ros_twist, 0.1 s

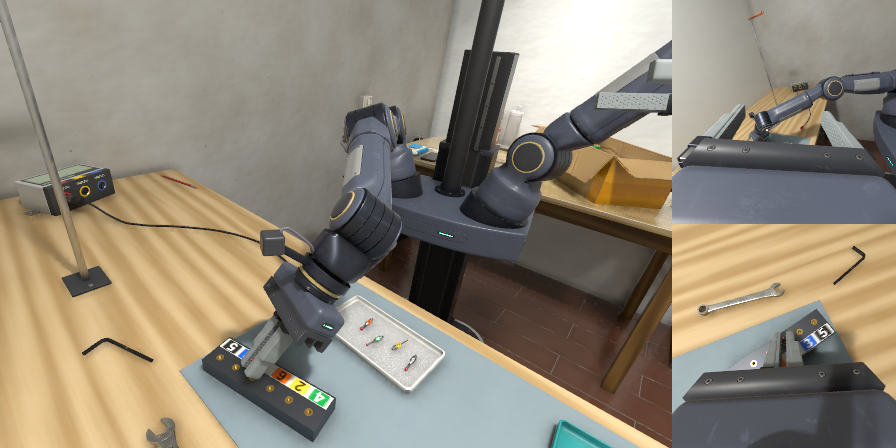R 776 -10 48, 57 -31 -76, -47 -88 0, 6. L 456 280 389, 27 -96 -7, -92 -23 -32, 110. Camera 994 224 405, -77 -46 -45, -54 84 7

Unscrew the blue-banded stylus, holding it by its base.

right_twist: {linear: {x: 0.000, y: 0.000, z: 0.000}, angular: {x: 0.00, y: 0.00, z: 0.00}}
right_gripper: {position: 0.003}
left_twist: {linear: {x: 0.000, y: 0.000, z: 0.000}, angular: {x: 0.00, y: 0.00, z: 0.00}}
left_gripper: {position: 0.110}
